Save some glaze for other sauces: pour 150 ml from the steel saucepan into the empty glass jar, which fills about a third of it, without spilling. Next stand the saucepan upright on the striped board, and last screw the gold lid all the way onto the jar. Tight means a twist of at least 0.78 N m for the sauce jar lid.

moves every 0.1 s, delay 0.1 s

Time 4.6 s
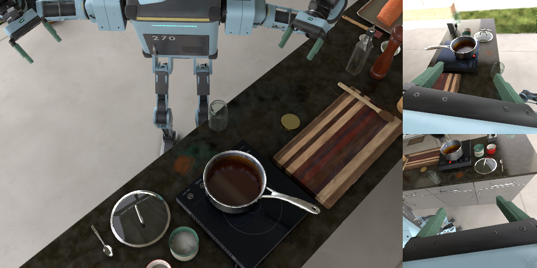C558 R367758491559566453437501422110e326782565 L575761491449552431435529570110e616800564

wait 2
L501501499500499501500
L503502497501499502500
L505503495502498503500e499503497
L506505492503497504500e499505496
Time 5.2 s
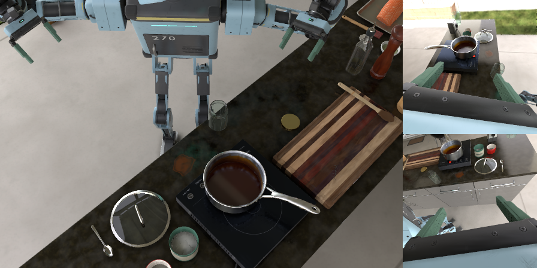C558 R367758491559566453437501422110e326782565 L576762490448551431433527570110e616800564

L508507490503496505500e498506495
L510508488504496506500e498508495
L510510487505495507500e497509492
L510513484506494508500e496511491
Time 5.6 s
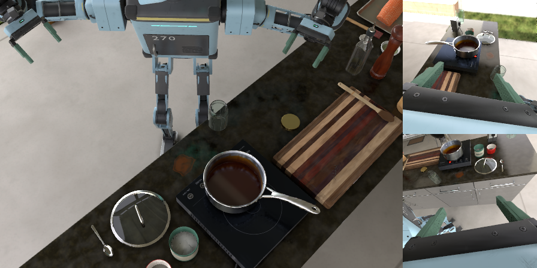C558 R367758491559566453437501422110e326782565 L579765485448551431428517567110e615803562

L510515482506494508500e495511490
L510517480507494509500e495511488
L509520478508494509500e494513486
L508522476509494509500e494512484
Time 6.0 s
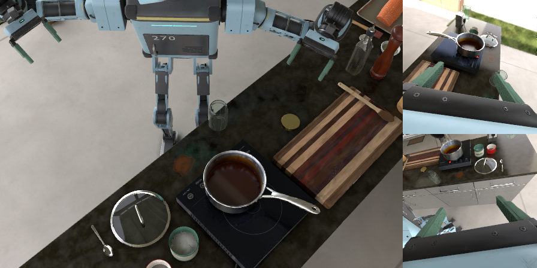C558 R367759491559566454437501422110e326782565 L584773476447551432420498560110e613809555

L505523473510494509500e493511482
L502526471511494509500e492511480
L499526470511494509500e491510479
L495528469512494508500e490510477
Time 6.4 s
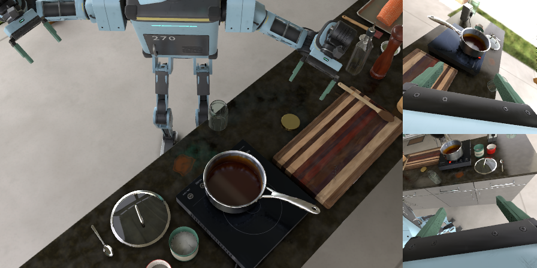C558 R367758491559566453437501422110e326782565 L585782465446554436417480553110e610812549

L492528468512494507500e489508475
L488529468513495506500e488507474
L484528468513495505500e487504473
L480528468513495503500e486502472
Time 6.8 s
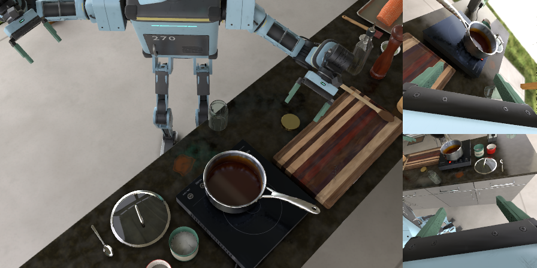C558 R367758491559566453437501422110e326782565 L579795449445561443417461539110e604816535

L478526468513495501500e486500471
L476525469513496499500e486498470
L475523471512496498500
L475520473511496497500
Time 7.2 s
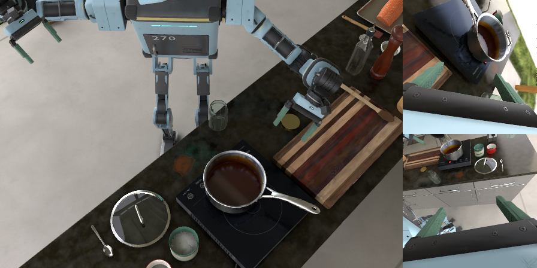C558 R367759491559566454437501422110e326782565 L570805437448571452415455527110e600815525

L475517475511495495500
L476515477510495493500e485488474
L477513478508495492500e487486477
L480511480507495491500e486486478
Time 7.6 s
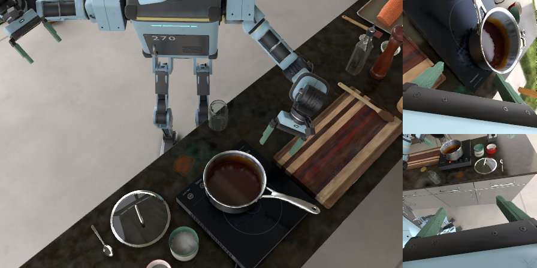C558 R367758491559566453437501422110e326782565 L559812426457582461410459514110e592812513

L482508482506495490500e486486478
L485505483505495490500e487484480
L488504485504495490500e487484482
L491500486503494490500e487484484
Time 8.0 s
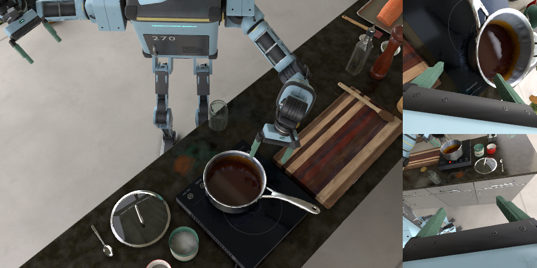C558 R367759491559566453437501422110e326782565 L552816418473590466404472503110e586805503

L493500488502494490500e489485486
L495498489501495490500e490485488
L497497490501496491500e491486490
L498496491500496492500e492487491
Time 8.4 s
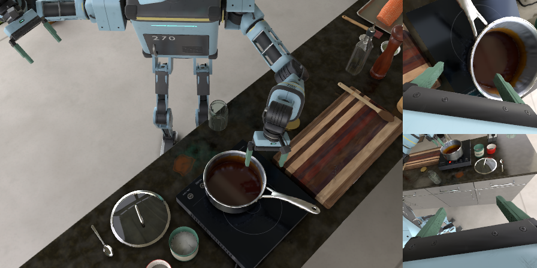C558 R367758491559566453437501422110e326782565 L549815413490594467401487495110e581798497

L498497493500496493500e493490493
L500495494499496494500e494491494
L500496496499497495500e496493496
L500497497500498496500e497494497
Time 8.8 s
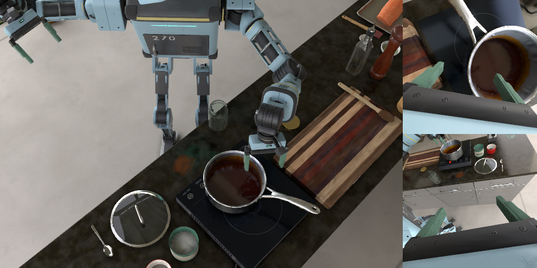C558 R367758491559566453437501422110e326782565 L549813410502594466401498488110e578793493

L500499498
hold
hold
hold
R510510499499497497500 L500500500500500500460
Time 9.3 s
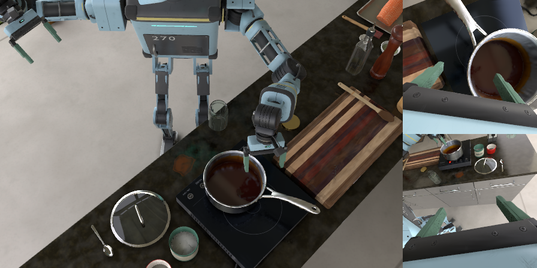C558 R367758491559566453437501422110e326782565 L549813409504594466401500487110e577792493

R522521497498493495500 L500500500500500500460
R533533495497488492500 L500500500500500500460
R541540495496485489500 L500500500500500500460
R545544495496484488500 L500500500500500500465
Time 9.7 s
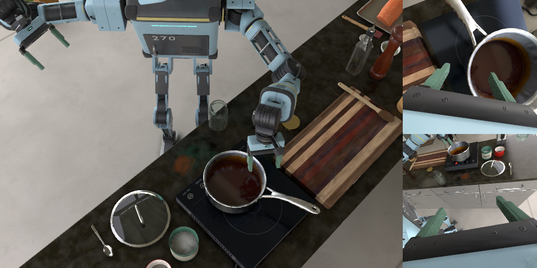C558 R378769490570559460449503414110e328794565 L549813409504594466401500487070e577792493

R546544495496484488500 L500500500
R546545494495484488500
R546545494495484488500
R546544495496485489500
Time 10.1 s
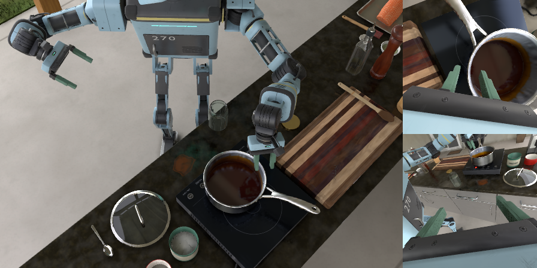C558 R398789487587543476472505404110e332808563 L549813409504594466401500487042e577792493

R548542496496487490500
R551538496497490492500
R554536495498492495500
R556533495498494497500
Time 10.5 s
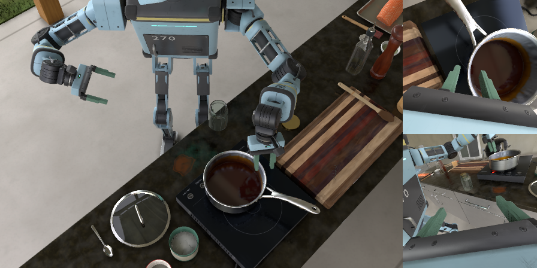C558 R420806485595529491490503401110e340822554 L549813409504594466401500488042e577792493

R557531495498496497500
R558530496499497498500
R557530495499498498500
R557529495499498498500
